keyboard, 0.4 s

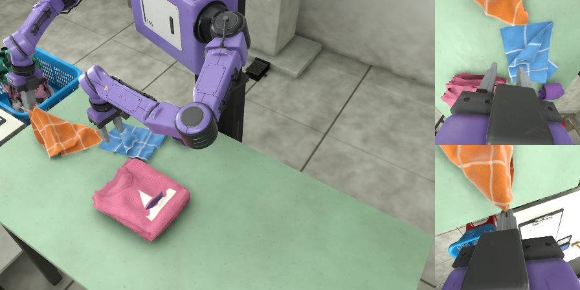R -628 928 970, -14 97 -22, -57 -26 -78, 2. L -336 937 850, 0 100 0, 66 0 75, 45. Base. Camera 1835, 0 76 65, 100 0 0

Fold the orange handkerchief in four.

R> w20 k1 e2 x2 L> a60 f9 s2 e7
